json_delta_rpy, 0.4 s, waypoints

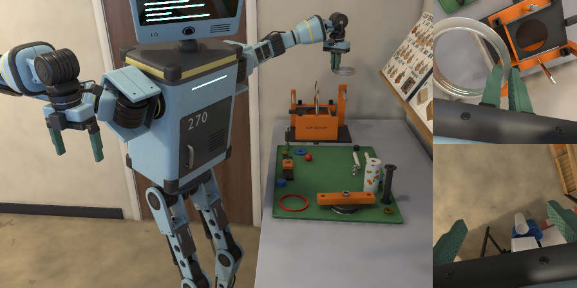R 126 -498 1234, 0 1 -100, 97 26 1, 110. L 179 805 1139, -1 1 -100, -100 9 1, 11. Base. Camera 933 -907 1627, -60 67 -43, 76 64 -7

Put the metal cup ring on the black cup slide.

{"right": {"position": {"x": -0.2, "y": -0.2, "z": 0.0}, "rotation": {"roll": -0.1, "pitch": 0.0, "yaw": 0.0}}, "left": {"position": {"x": -95.8, "y": -4.4, "z": -4.0}, "rotation": {"roll": 0.2, "pitch": 0.4, "yaw": 2.8}, "grip": 0.00}, "base": {"forward": -0.3, "left": 0.0, "turn_left": 0.0}}
